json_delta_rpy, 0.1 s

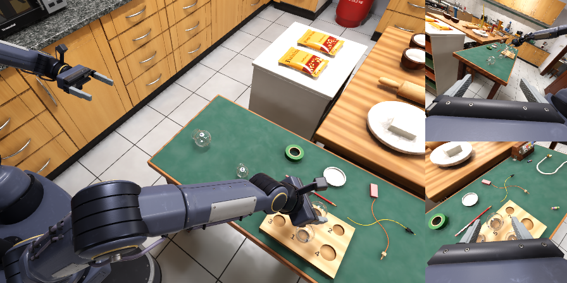R 607 -573 110, 58 -42 -70, -59 -81 0, 69. L 468 188 162, 34 -91 -23, -87 -39 28, 110. Base. Camera 237 -561 774, 42 41 -81, 67 -74 -2

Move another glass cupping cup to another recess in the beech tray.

{}
